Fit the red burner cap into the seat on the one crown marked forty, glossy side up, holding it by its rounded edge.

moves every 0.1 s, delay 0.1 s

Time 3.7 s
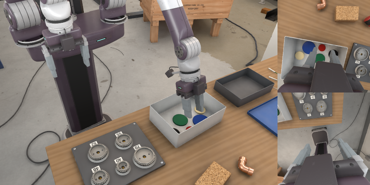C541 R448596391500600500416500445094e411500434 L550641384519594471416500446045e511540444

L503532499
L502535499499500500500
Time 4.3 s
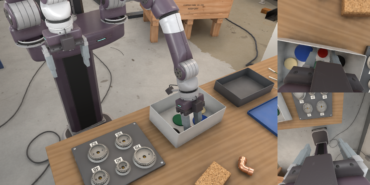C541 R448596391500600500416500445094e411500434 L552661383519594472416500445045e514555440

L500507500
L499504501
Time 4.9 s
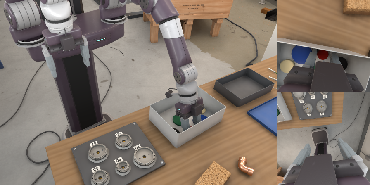C541 R448596391500600500416500445094e411500434 L552664383519594471416500445045e515559439

hold
hold
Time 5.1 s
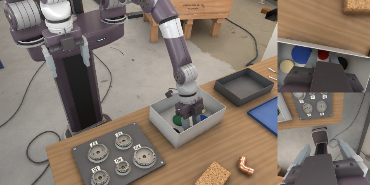C541 R448596391500600500416500445094e411500434 L552664383519594471416500445039e515559439

hold
hold
L499500501500500500490
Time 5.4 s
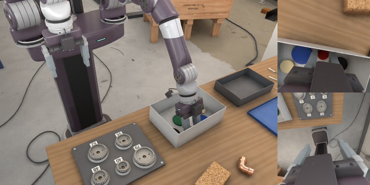C541 R448596391500600500416500445094e411500434 L552664383519594471416500445039e515559439

hold
hold
L499491502
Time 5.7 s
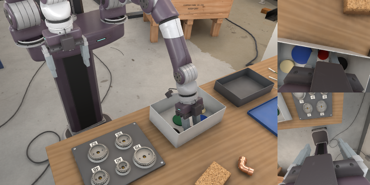C541 R448596391500600500416500445094e411500434 L552664383519594471416500445039e515559439

L497480502
L495467501
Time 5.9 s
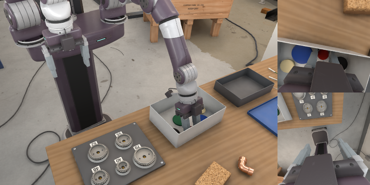C541 R448596391500600500416500445094e411500434 L552663383519594471416500445039e515558440

L490461501
L483457496
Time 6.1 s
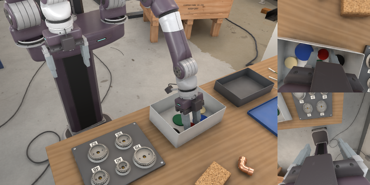C541 R448596391500600500416500445094e411500434 L551657383519594471416500445039e513552441

L475458489501501500500
L467467482501505500500
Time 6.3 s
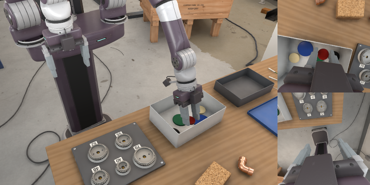C541 R448596391500600500416500445094e411500434 L547648383519594471416500445039e510545442

L460477476500508500500
L457488472500510500500
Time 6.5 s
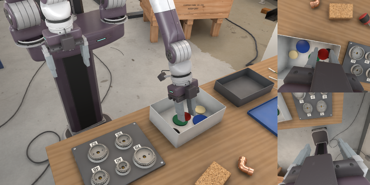C541 R448596391500600500416500445094e411500434 L541640379519594471415501448039e506540442

L456494471500511501500
L456498471500511501500
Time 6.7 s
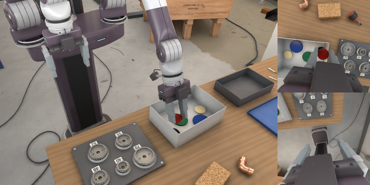C541 R448596391500600500416500445094e411500434 L532638373517594470411501454039e501539440

L456499470499511500500
L456499470499511500500
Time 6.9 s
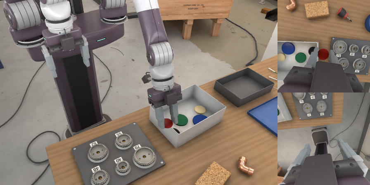C541 R448596391500600500416500445094e411500434 L522637367514594469408501461039e496541437

L455500471499511501500
L456502471499511501500
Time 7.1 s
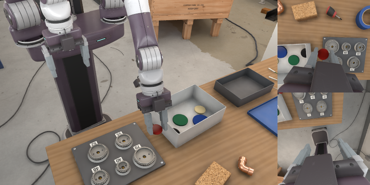C541 R448596391500600500416500445094e411500434 L513637360512594468405501468039e491543434

R500499501 L458505471499510500500
L460511473499510500500
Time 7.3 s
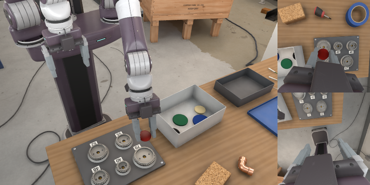C541 R448596391500600500416500445094e411500434 L504638354508594467403500476039e487547432

L463516476499510500500
L473521483499508500500
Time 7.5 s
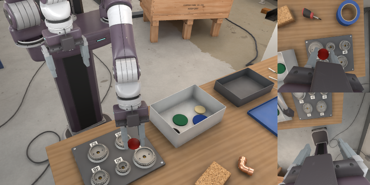C541 R448596391500600500416500445094e411500434 L495640348506594467401501483039e483553429

L483522489499505500500
L492519495
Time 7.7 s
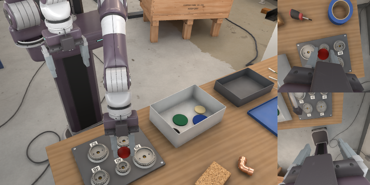C541 R448596391500600500416500445094e411500434 L489645344504594466401501489039e480561426

L497514499
L499507501
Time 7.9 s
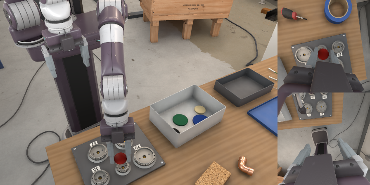C541 R448596391500600500416500445094e411500434 L486649343504594466400501491039e479566426

hold
hold
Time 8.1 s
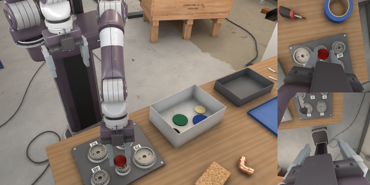C541 R448596391500600500416500445094e411500434 L486651343504594466400501491039e479568425

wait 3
L501498501
hold
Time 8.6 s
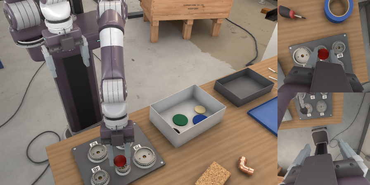C541 R448596391500600500416500445094e411500434 L486652343504594466400501491039e479568425

L501499502
hold
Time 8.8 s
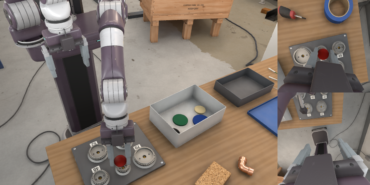C541 R448596391500600500416500445094e411500434 L486651342504594466400501491039e479568425

hold
hold
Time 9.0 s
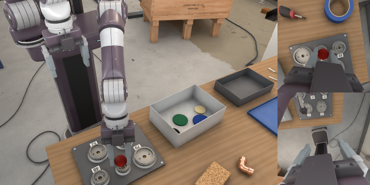C541 R448596391500600500416500445094e411500434 L487651343504594466400501491039e479568425

L503503502
L506508502
L504511502
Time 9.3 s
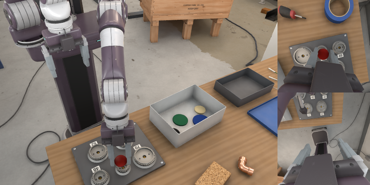C541 R448596391500600500416500445094e411500434 L487652343504594466400501491039e479568425

L501511501
L500509501
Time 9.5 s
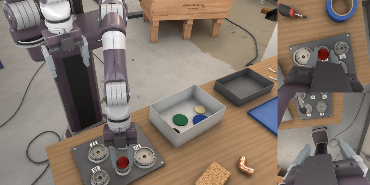C541 R448596391500600500416500445094e411500434 L488655343504594466400500491039e480571425

L500505501
L500503502
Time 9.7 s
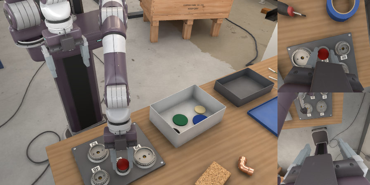C541 R448596391500600500416500445094e411500434 L488657343504594466400501491039e480573425

L500502502
L500502502
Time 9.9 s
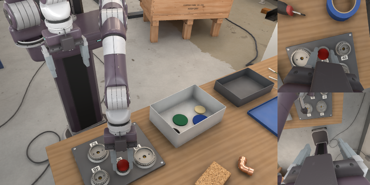C541 R448596391500600500416500445094e411500434 L488658343504594466400501491039e480574425

L500503501
hold
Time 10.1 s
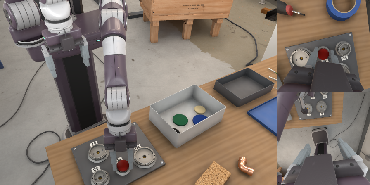C541 R448596391500600500416500445094e411500434 L488658343504594465400500491039e480574425

L500503502
hold
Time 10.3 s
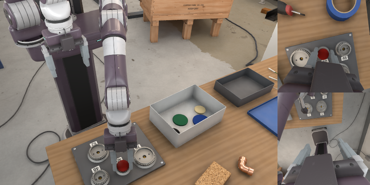C541 R448596391500600500416500445094e411500434 L488659343503594465400500491039e480575425

hold
L500501502500500500517
L500499502
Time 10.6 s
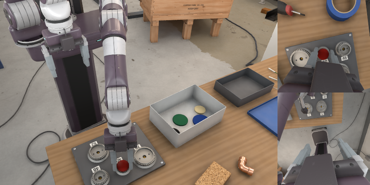C541 R448596391500600500416500445094e411500434 L488659343503594465400500491039e480575425

L500497501
L500493501500500500538
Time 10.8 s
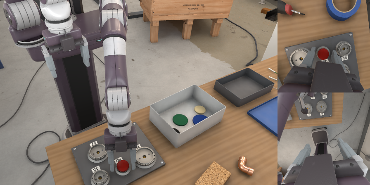C541 R448597391500600500416500445094e411500434 L488659343503594465400500491056e480575425

L500486502
L500479502
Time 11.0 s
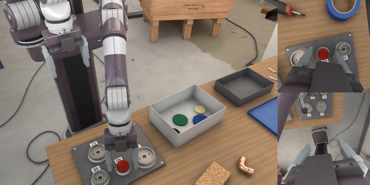C541 R448596391500600500416500445094e411500434 L488658342503594465400500491086e480574425

L499470504
L499464508
